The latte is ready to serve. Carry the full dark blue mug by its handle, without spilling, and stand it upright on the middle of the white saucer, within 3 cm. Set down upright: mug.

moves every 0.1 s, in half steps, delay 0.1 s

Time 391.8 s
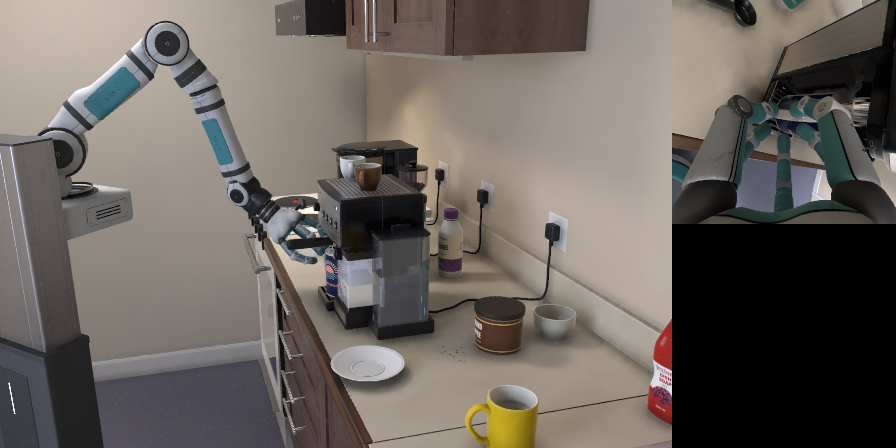C516 R486639654574565481488485402033t500476646i524492646m515520646r485520647l476492646e400505654

hold
hold
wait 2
R497498498
R495496497
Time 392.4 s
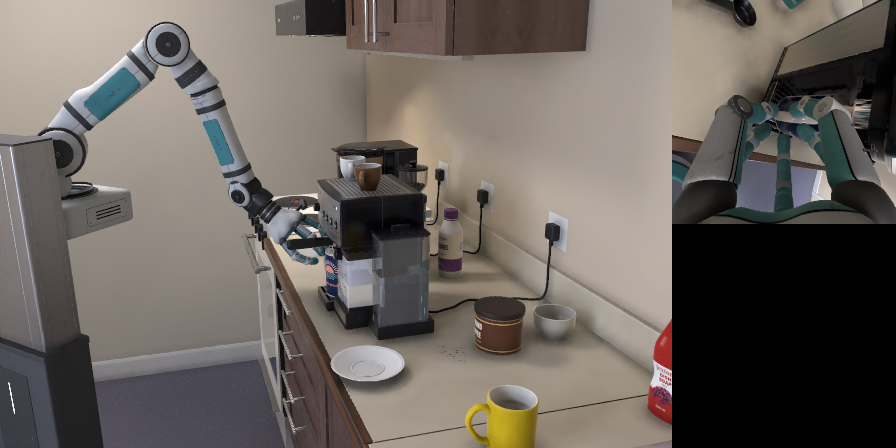C516 R486639654574565481488485402034t500475646i524492646m515521647r485520647l476492646e400505654

hold
hold
hold
R505502496
R510508495501500498500
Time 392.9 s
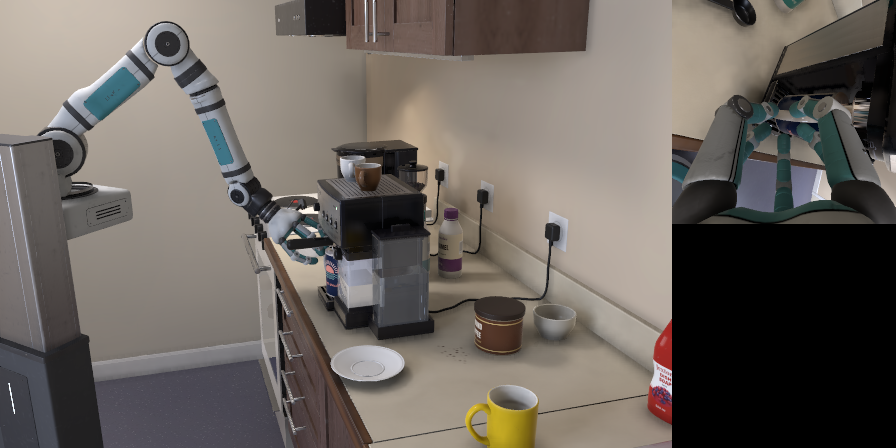C516 R486638653574565481488485402034t500475646i524492646m515521647r485520647l476492646e400504654

R511510493501502498500
R513510494
R513510494
R510510495
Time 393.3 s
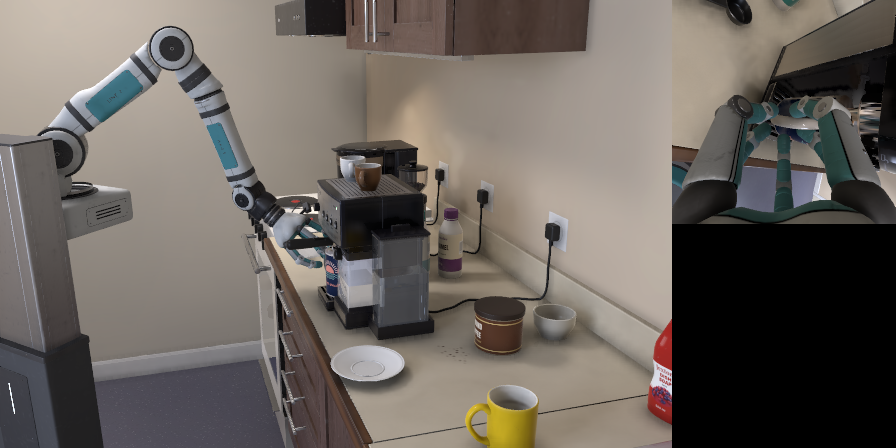C516 R489641652574564481487486402034t500475646i524492646m514521647r485520647l476492646e402507653

hold
R501500498
R498498499t500501500i499501500m499498500r501499500l501501500
Rt500504500i496502500m498495500r503496500l504502500
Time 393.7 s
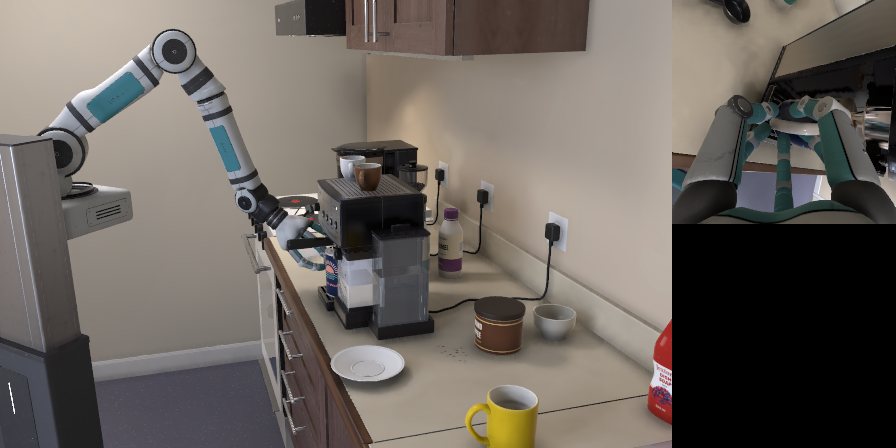C516 R490642652574564481487486402033t500475646i524492646m514521647r485520647l476492646e404509653

Rm497495500
Rt500504500i495501500m497495500r503496500l505501500
Rt500504500i495501500m497495500r503496500l505501500
Rt500504500i495501500m497495500r503496500l500499500
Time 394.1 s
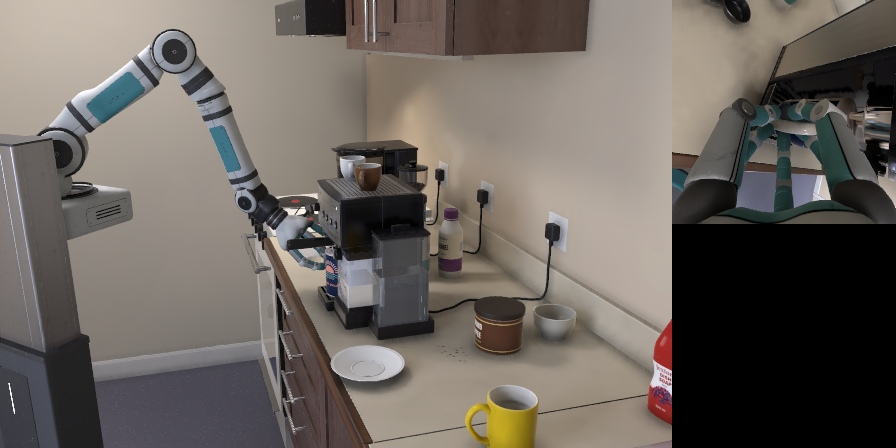C516 R490642652574564481487486402024t500480646i519494647m511516647r488516647l480494647e404509653

Rt500504501i495502500m497495500r503496500l499500500
Rt500504500i495502500m496495499r503496500l499500499
Rt500505500i495502500m496495499r503496500
Rt500506500m497495500r504495500
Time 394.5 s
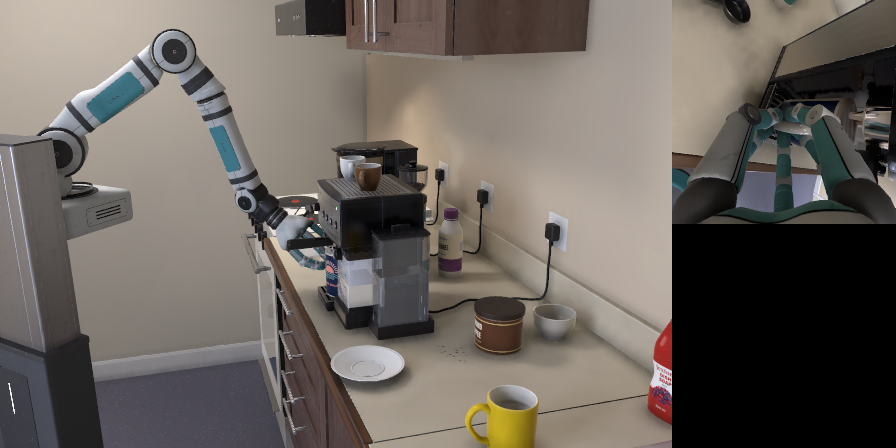C516 R490642652574564481487486402012t500485647i514495647m507511647r491512647l479493647e404509653

Rt500501500i500500499m497495500r504495500
Rt500499499m496493501r501499499
Rt500507496i491503495m493489497r506493495l506502497
Rt500518490i477508486m487481483r514481484l519506489
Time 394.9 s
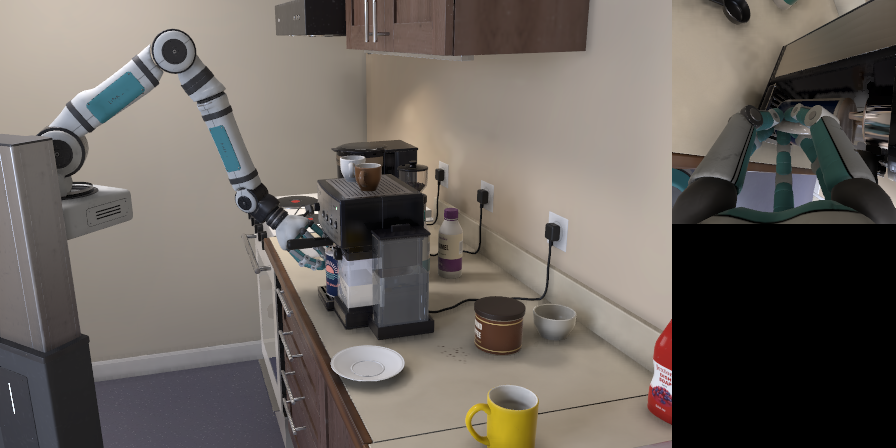C516 R490642652574564481487486402009t500485647i514495647m506509650r492510648l479493646e404509653

Rt500526483i467511475m481473469r521473473l530510479
Rt500528481i465512471m480471465r522471469l534510475
Ri467510472m480472468
Rt500526482i468510473m480473470l533509476
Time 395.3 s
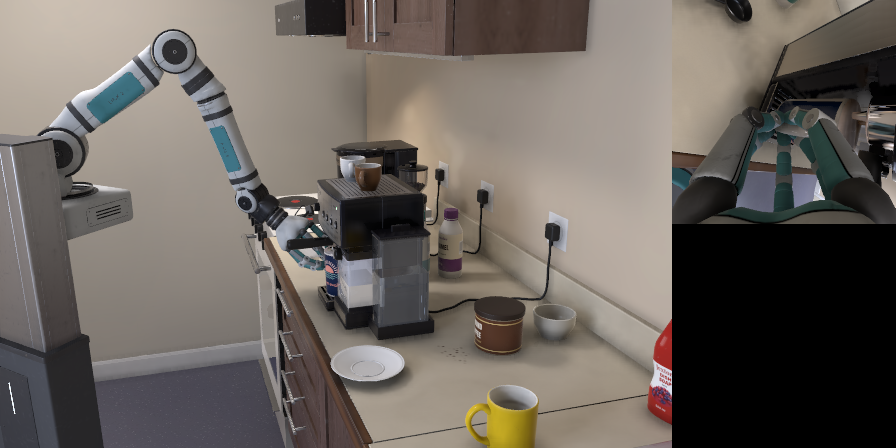C516 R490643652574565481487486402003t500489646i510497646m504506647r494508646l481494645e404509653

Rt500525482i469509474
hold
Rm480474470r520470470
hold
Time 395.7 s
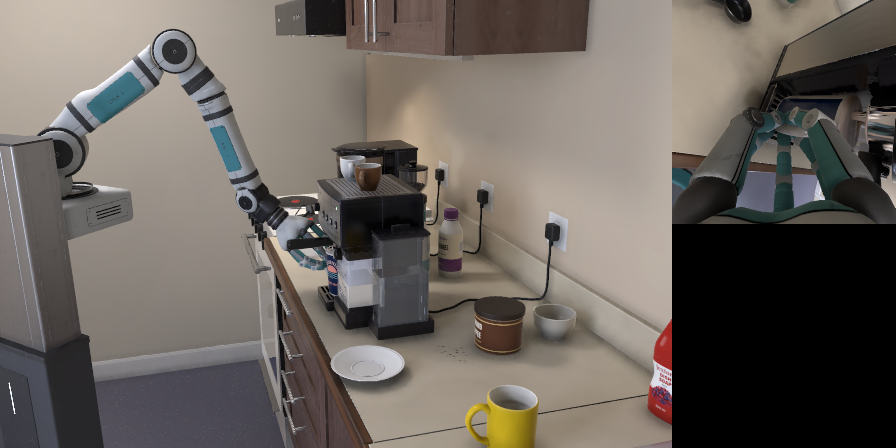C516 R490643652573565481487486402003t500489646i509497646m504506647r494508646l481495645e404509653

hold
hold
hold
hold
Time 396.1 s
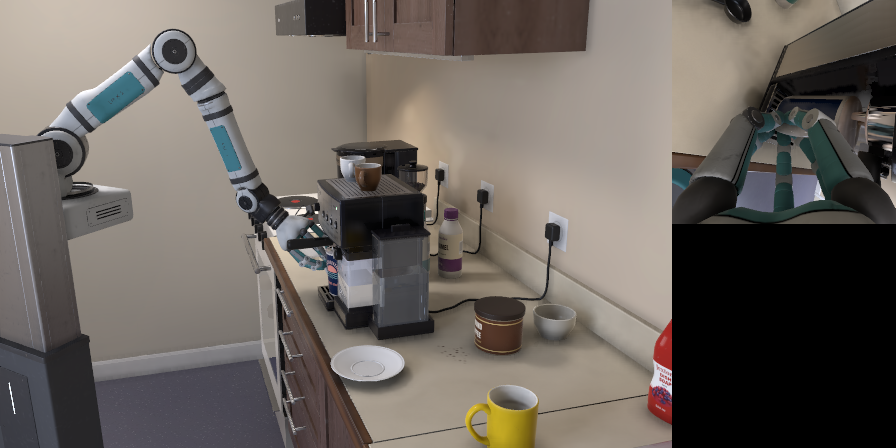C516 R490643652573565481487486402003t500489646i509497646m504506647r494508646l481494645e404509653

R496494500m479474470r519469470l533508476
R494492498496500500500
R492492497492500502500
R490492496491500504500
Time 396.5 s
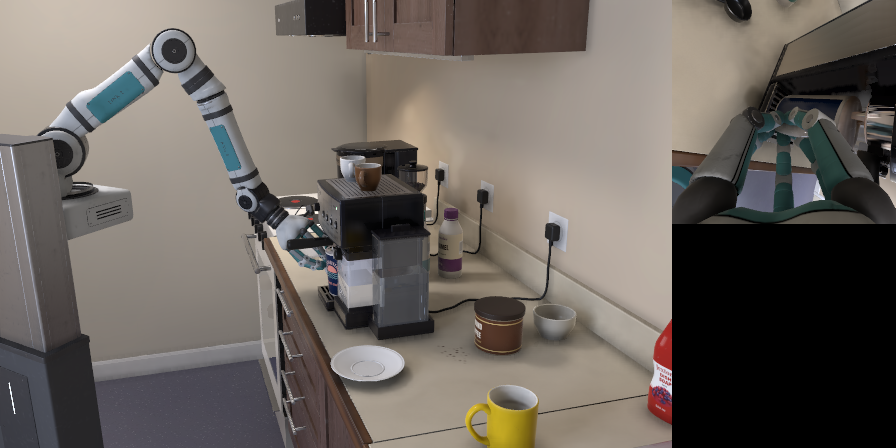C516 R490642652573566481487485402003t500489646i509497646m504506646r494508646l481494645e404508653

R490490496490500505500t499525482i470508475l533509476
R490488496491500506500
R490490496492498505500
hold
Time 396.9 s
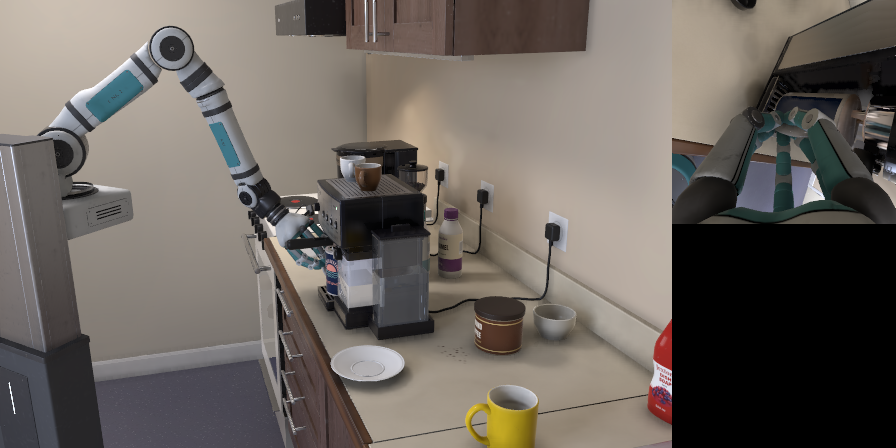C516 R489642651568569477489479403003t500489646i509497645m504506646r493508646l481494645e402507653

hold
Rt499525482i471508476m479475471r519469469l533510476
hold
R496492500
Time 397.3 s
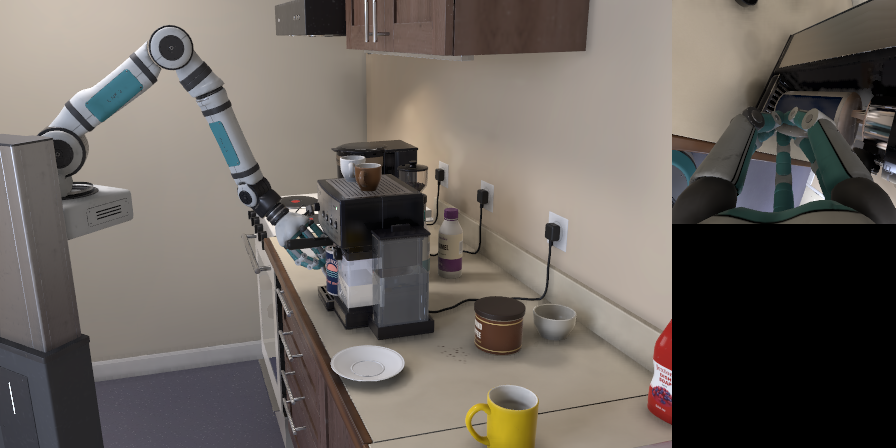C516 R488642651568570477490479403003t500489646i509497645m504506646r493508646l481494645e402507653

R486492500
R474492500
R462492500
R455488500496500495500t499525482i471508477
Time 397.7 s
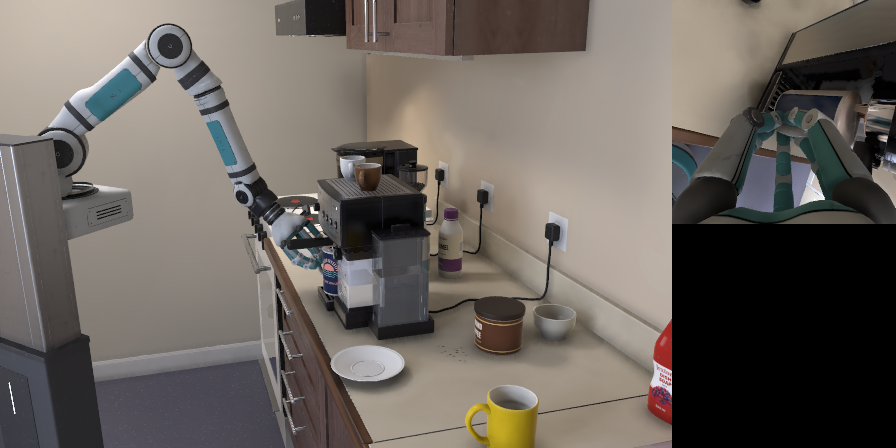C516 R485642651568570478490479403003t500489646i509497645m504506646r493508646l481494645e401506653

R452490498
R451494495495498497500
R446494487t499525482r519468468l533510475
R442494480t499525482i472507478m479476472
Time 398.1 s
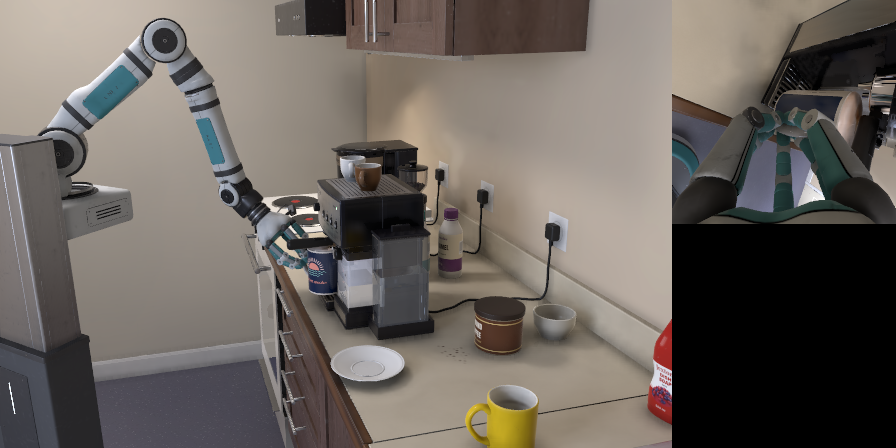C516 R474641650569569477491477403003t500489646i509497646m504506646r493508646l481494645e397502654

R445494467t499525482
R450494456498500496500t499525482
R458496443t499525482
R469496433t499525482r518468468
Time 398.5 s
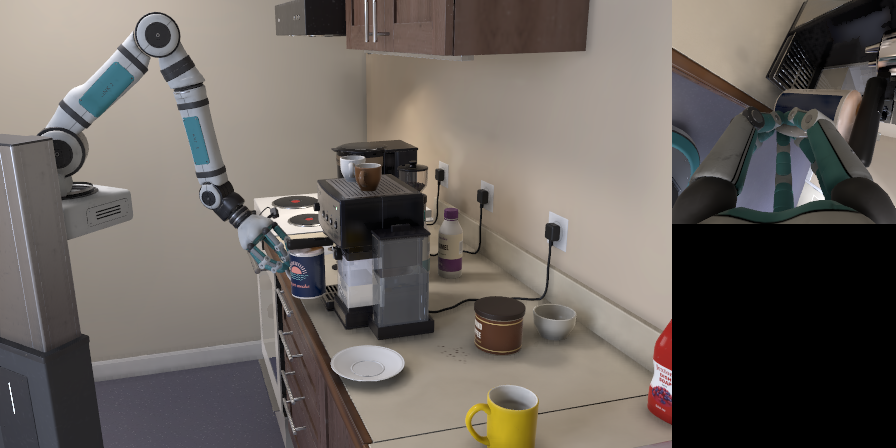C516 R464641642569569478491478403003t500489646i509497646m504506646r493508646l481494645e396499651

R481496422t499525482i473507479l533511475
R488494414t498525482
R497490411t498525482m479476473
R507484410496500495500t498525482
